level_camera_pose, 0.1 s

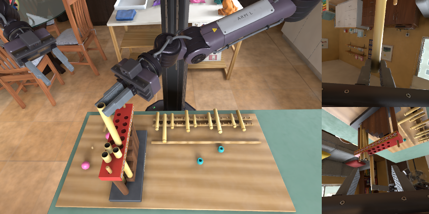R -308 292 390, 62 64 -46, 60 0 80, 64. L -134 273 239, -65 17 -74, 75 0 -66, 16. Base. Camera 662, -4 76 65, 100 5 0
R423573347562564454560500580064 L466568310435517426575500434016 B500500500

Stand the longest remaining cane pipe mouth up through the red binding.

R423573348 L466572310435517426575500434000
